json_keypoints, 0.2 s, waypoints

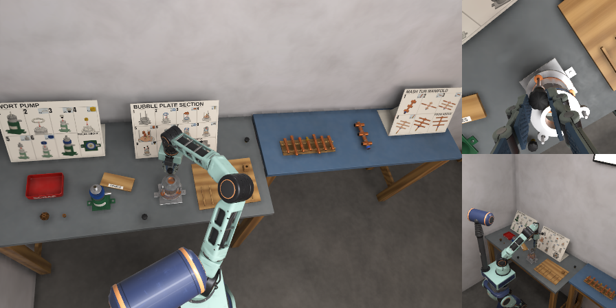R 529 45 189, 0 0 -100, -36 -93 0, 25. Base. Camera -142 161 1598, 44 -25 -86, -20 -96 18
{"arm": {"points": [529.3, 44.7, 308.7, 536.8, 66.1, 188.7, 520.6, 23.9, 188.7]}, "base": [0.0, 0.0, 0.000]}

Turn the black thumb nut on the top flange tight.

{"arm": {"points": [531.0, 43.2, 306.7, 543.8, 55.6, 186.7, 517.4, 31.8, 186.7]}}
